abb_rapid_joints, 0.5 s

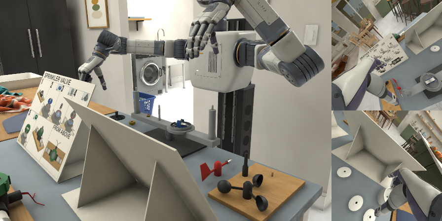R joints 96 47 -86 100 -114 76 -124, 623 -202 182, 0 0 -100, 100 0 0, 72, tips 15 -13 123, 15 105 124, 6 44 74, -10 41 66, -22 40 59. L joints 84 52 -34 110 71 -115 41, 502 291 347, 0 0 -100, -100 0 0, 96, tips 15 12 123, 21 -106 124, 4 -106 125, -13 -107 122, -28 -104 102. Torso joints 605. Camera 1124 820 417, -63 -72 -29, -74 67 -3
T_ROB_R: MoveAbsJ [96.2,47.0,-86.1,100.2,-114.4,75.7,-124.5], vmax, fine, tool0;
T_ROB_R: g_MoveTo 72.0;
T_ROB_R: Set_thumb [15.1,-12.5,122.6];
T_ROB_R: Set_index [15.0,105.4,123.8];
T_ROB_R: Set_middle [6.4,43.6,73.8];
T_ROB_R: Set_ring [-9.6,40.7,65.5];
T_ROB_R: Set_little [-21.6,39.6,59.2];
T_ROB_L: MoveAbsJ [83.9,51.8,-34.4,109.9,70.9,-115.1,41.2], vmax, fine, tool0;
T_ROB_L: g_MoveTo 96.0;
T_ROB_L: Set_thumb [15.0,12.0,123.1];
T_ROB_L: Set_index [21.1,-105.7,124.2];
T_ROB_L: Set_middle [4.0,-106.2,125.3];
T_ROB_L: Set_ring [-12.6,-106.9,121.5];
T_ROB_L: Set_little [-28.2,-104.4,102.2];
Set_torso [604.9];

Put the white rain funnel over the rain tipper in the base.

T_ROB_R: MoveAbsJ [89.5,53.7,-87.0,91.5,-114.8,64.0,-137.0], vmax, fine, tool0;
T_ROB_R: g_MoveTo 71.7;
T_ROB_R: Set_thumb [15.0,-12.3,122.4];
T_ROB_R: Set_index [15.4,105.4,123.5];
T_ROB_R: Set_middle [6.4,43.6,74.0];
T_ROB_R: Set_ring [-9.6,40.7,65.7];
T_ROB_R: Set_little [-21.3,39.5,58.6];
